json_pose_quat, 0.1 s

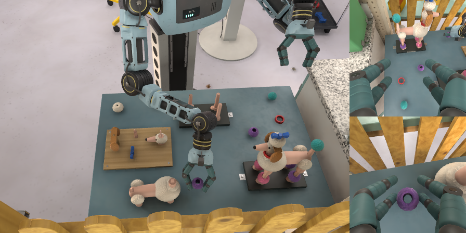R 629 -263 60, 59 -37 -72, -54 -84 0, 32, tips 19 -24 131, 19 24 131, -19 27 132, -19 -27 132. L 471 178 310, 62 -36 -70, -50 -87 0, 58, tips 19 37 131, 19 -37 131, -19 -37 131, -19 37 131. Base. Camera 916 -486 981, -51 25 -82, 43 90 0
{"right": {"position": [0.629, -0.263, 0.060], "rotation": [0.106, 0.890, -0.258, 0.361], "gripper": 0.032, "thumb": [0.019, -0.024, 0.131], "index": [0.019, 0.024, 0.131], "middle": [-0.019, 0.027, 0.132], "ring": [-0.019, -0.027, 0.132]}, "left": {"position": [0.471, 0.178, 0.310], "rotation": [0.103, 0.890, -0.237, 0.377], "gripper": 0.058, "thumb": [0.019, 0.037, 0.131], "index": [0.019, -0.037, 0.131], "middle": [-0.019, -0.037, 0.131], "ring": [-0.019, 0.037, 0.131]}, "base": [0.000, 0.000, 0.000]}

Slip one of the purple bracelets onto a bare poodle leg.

{"right": {"position": [0.602, -0.235, 0.105], "rotation": [0.093, 0.899, -0.225, 0.364], "thumb": [0.019, -0.025, 0.131], "middle": [-0.019, 0.020, 0.130], "ring": [-0.019, -0.020, 0.130]}, "left": {"ring": [-0.019, 0.037, 0.132]}}
